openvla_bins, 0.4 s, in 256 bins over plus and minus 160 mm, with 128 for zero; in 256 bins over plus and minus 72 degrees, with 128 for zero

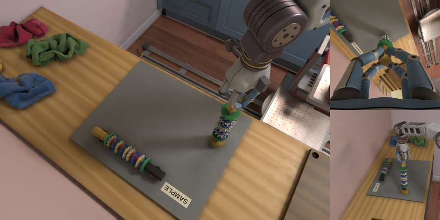R 188 -30 600, 4 48 88, 89 -42 19, 4, tips 19 -9 146, 18 11 145, -18 7 146, -18 -6 146. Base. Camera 853, -4 -47 -88

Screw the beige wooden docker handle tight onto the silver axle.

128 128 128 129 126 125 4 129 121 131 127 134 130 127 139 134 127 120 131 128 128 128
